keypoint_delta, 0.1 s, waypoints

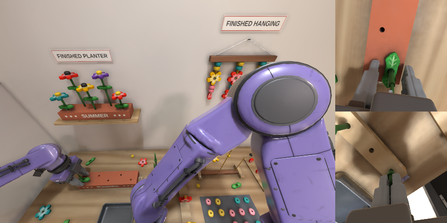R -51 562 92, 0 100 0, 88 0 -47, 6. L -404 573 228, 18 98 1, 4 0 -100, 36. Base. Camera 642, 0 60 80, 100 0 0

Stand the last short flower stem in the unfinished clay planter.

R500500501506499495495499501 L499500499501499502500499502 B500500500
